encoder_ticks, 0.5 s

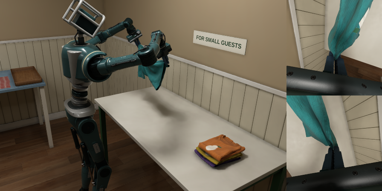R joints 116 53 -96 103 91 -79 -36, 527 -225 441, 45 10 -89, 89 -7 45, 3. L joints 102 35 -70 97 77 -102 -40, 532 156 481, 47 2 -88, -87 13 -47, 5. Torso joints 502. Base. Camera -426 -1556 874, 46 80 -38, 86 -50 0
3369,2645,953,3219,3089,1148,1637,3,3204,2449,1246,3151,2922,886,1597,5,502,0,0,2048

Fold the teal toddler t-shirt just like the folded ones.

3399,2608,954,3174,3099,1071,1585,5,3173,2453,1249,3151,2939,883,1684,0,502,0,0,2048
